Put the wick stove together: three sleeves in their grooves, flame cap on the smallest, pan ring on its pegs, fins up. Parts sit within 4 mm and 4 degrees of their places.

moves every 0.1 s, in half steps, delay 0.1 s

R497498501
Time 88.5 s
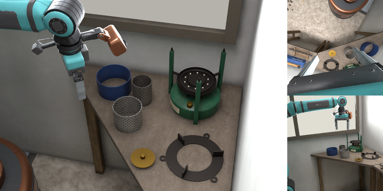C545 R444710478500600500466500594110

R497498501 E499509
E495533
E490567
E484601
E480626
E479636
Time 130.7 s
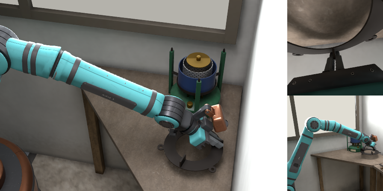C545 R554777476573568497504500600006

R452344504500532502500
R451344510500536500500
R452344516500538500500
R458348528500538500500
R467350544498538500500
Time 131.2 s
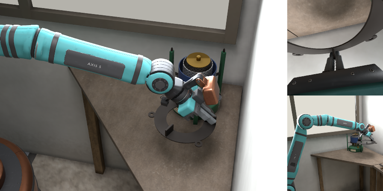C545 R547752477571568484522500598006

R484360562498538501500
R500372582500536500500
R520396602501534502500
R534420618501530502500
R547450631500526500500
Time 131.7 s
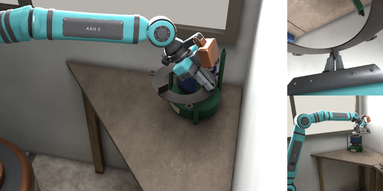C545 R545725491564569466546500589006

R555474639500522500500
R556502641500518500500
R553522639500514500500
R544542627500506500500
R534554608500500500500
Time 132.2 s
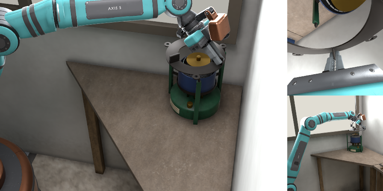C545 R555724516559569458558501582006

R520554576
R511548546
R502532523
hold
hold
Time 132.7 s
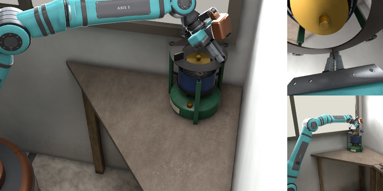C545 R559733528560568457557501582006

hold
R498498501
hold
R498498501503500500500
R498508501503498500500
R497520500504498502500
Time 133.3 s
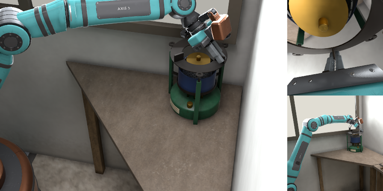C545 R559734529560568458557500582006

R497528500
R496528501
R497526502
R497522502
hold
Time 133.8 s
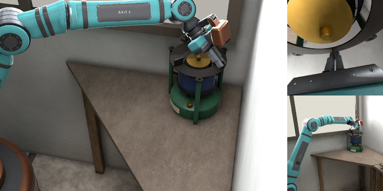C545 R559739529560569459557500582006

hold
hold
R497500499502500499516
hold
hold
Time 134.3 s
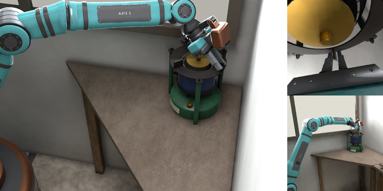C545 R559741529560569459557500582016

hold
R498496501
R498480501
R497462502500500500540
R491434501500500500540
R480414499500500500540
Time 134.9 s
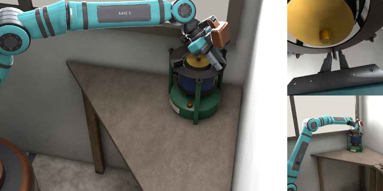C545 R560740529560569460557499582026

R453400496499500498540
R425396493499500498540
R403410493500500500524
R396428493
R411450493
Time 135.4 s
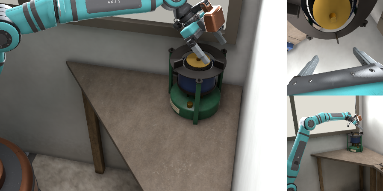C545 R553725528560569459557499582110

R431468494
R456482496
hold
hold
hold
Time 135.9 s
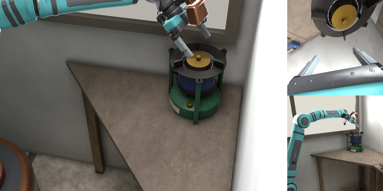C545 R539717527560569460556499583110

hold
hold
hold
R496496501
hold
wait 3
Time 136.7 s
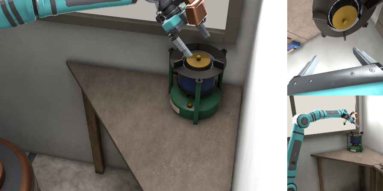C545 R538717527560569460557499582110

R498496501
hold
hold
hold
hold
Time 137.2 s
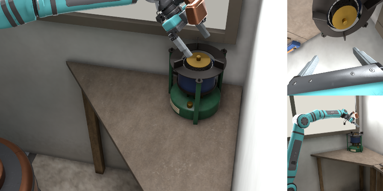C545 R538716527560569460557499582110

done
